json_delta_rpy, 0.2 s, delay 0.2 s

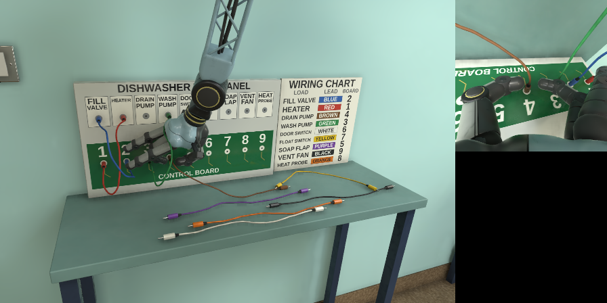R 864 184 101, 53 10 -84, 21 95 24, 24, tips 0 -25 158, 30 122 159, 0 23 160, -30 123 158. Camera 117 626 450, 70 -62 -34, -65 -76 3

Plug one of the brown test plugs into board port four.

{"arm": {"position": {"x": -0.8, "y": 1.1, "z": -3.1}, "rotation": {"roll": 4.0, "pitch": -0.9, "yaw": 1.0}, "grip": 0.12, "thumb": {"thumb_x": 0.0, "thumb_y": 2.5, "thumb_z": -1.6}, "index": {"index_x": 0.0, "index_y": -3.5, "index_z": 2.5}, "middle": {"middle_x": 0.0, "middle_y": -1.4, "middle_z": -0.8}, "ring": {"ring_x": 0.0, "ring_y": -2.3, "ring_z": 1.9}}}
